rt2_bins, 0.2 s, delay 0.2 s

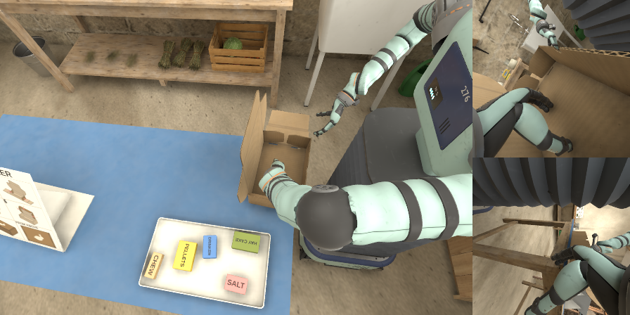R 262 -215 774, 71 1 -70, 5 100 7, 81, tips 13 -11 103, 18 90 104, 4 89 105. L 418 56 815, 15 -2 -99, 11 99 -1, 61, tips 12 -2 104, 17 -75 105, 3 -76 105. Base. Camera 440 425 1616, 13 -47 -87, -99 -14 -7

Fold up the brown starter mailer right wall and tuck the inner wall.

0 130 128 128 128 128 128 0 128 128 128 128 128 128 128 128 128 128 128 128 128 128 128 58 128 128 128 128 128 128 128 128 128 128 128 128
